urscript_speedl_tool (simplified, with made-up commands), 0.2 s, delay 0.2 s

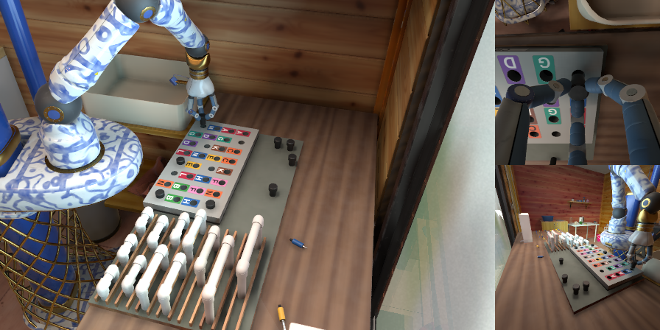R -146 832 1220, 0 100 0, 72 0 70, 19, tips 0 -17 145, 16 10 145, -14 8 145. Base. Camera 920, 0 65 76, 100 -1 0

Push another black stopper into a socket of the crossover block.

speedl(in_tool([0.001, 0.001, 0.031, 0.00, 0.00, 0.00]), a=5)
rq_move(216)
set_thumb([0.000, 0.000, 0.000])
set_index([0.000, 0.000, 0.000])
set_middle([0.000, 0.000, 0.000])
set_base([0.000, 0.000, 0.00])
